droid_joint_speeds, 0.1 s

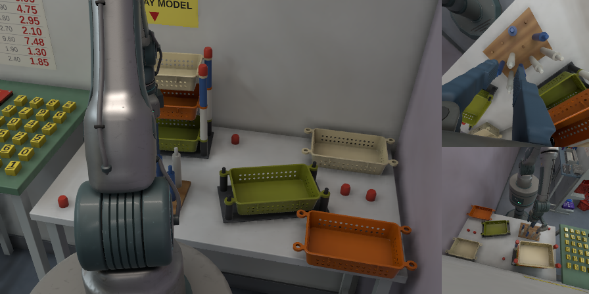R joints -32 29 116 0 34 73, 436 256 176, 0 0 -100, 65 76 0, 33. Torso joints 253. Base. Camera -328 -318 849, 73 35 -59, 45 -90 1

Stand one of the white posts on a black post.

[0.00, 0.24, 0.01, 0.00, -0.24, 0.00, 0.63, 0.000, 0.000, 0.000, 0.00]
